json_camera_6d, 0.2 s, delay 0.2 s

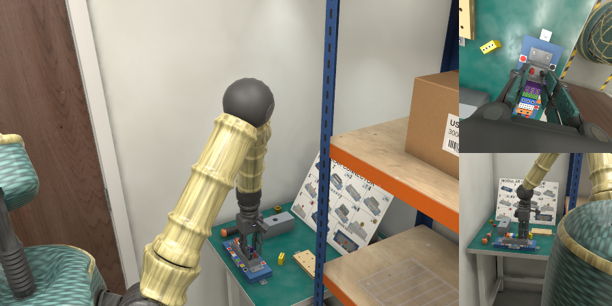R 75 336 1442, 6 90 43, -90 23 -36, 31. Camera 1009, -6 -90 -43
{"arm": {"position": [0.075, 0.336, 1.442], "rotation": [0.426, 0.370, -0.826, -0.903, 0.231, -0.363], "gripper": 0.031}}

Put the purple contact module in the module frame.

{"arm": {"position": [0.075, 0.340, 1.444], "rotation": [0.426, 0.370, -0.825, -0.903, 0.231, -0.363], "gripper": 0.000}}
